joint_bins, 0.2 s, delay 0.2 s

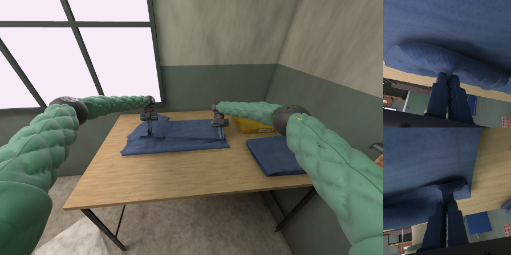R joints 87 8 -116 45 124 -114 21, 881 -87 44, -72 -18 -67, 24 -97 0, 5. L joints 89 36 -113 54 127 -111 30, 857 402 66, -72 -18 -68, 23 -97 0, 4. Torso joints 654. Base. Head 8 35. Camera 156 15 629, 80 11 -58, 14 -99 0

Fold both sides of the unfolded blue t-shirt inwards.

128 127 126 127 129 129 127 0 127 127 128 127 128 128 127 13 129 128 128 128 128 128
